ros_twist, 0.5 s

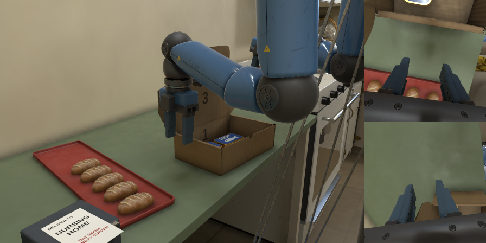R 407 -294 993, 24 -6 -97, -97 -1 -24, 36. L 345 172 893, 3 -1 -100, -100 2 -3, 54. Base. Camera -216 702 1172, 69 -66 -30, -70 -71 -2

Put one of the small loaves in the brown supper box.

right_twist: {linear: {x: -0.001, y: 0.000, z: 0.000}, angular: {x: 0.00, y: 0.00, z: 0.00}}
right_gripper: {position: 0.036}
left_twist: {linear: {x: 0.021, y: 0.219, z: -0.049}, angular: {x: 0.01, y: 0.02, z: -0.05}}
left_gripper: {position: 0.054}
cmd_vel: {linear: {x: 0.000, y: 0.000}, angular: {z: 0.000}}
